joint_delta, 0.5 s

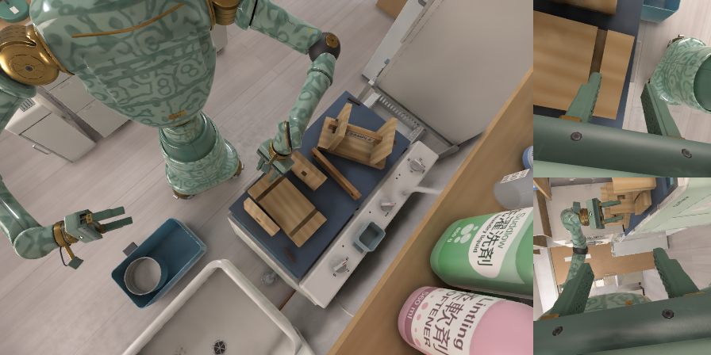R joints 22 64 -31 94 -56 77 -35, 421 -252 1028, 10 98 -18, 13 -20 -97, 70. L joints 72 52 -80 107 -122 81 -44, 463 184 960, 9 -33 -94, -96 -29 1, 47. Torso joints 380. Base. Camera 672 12 1776, -23 20 -95, 45 89 7

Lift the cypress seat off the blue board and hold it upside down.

R630399459442501579608500 B500500500
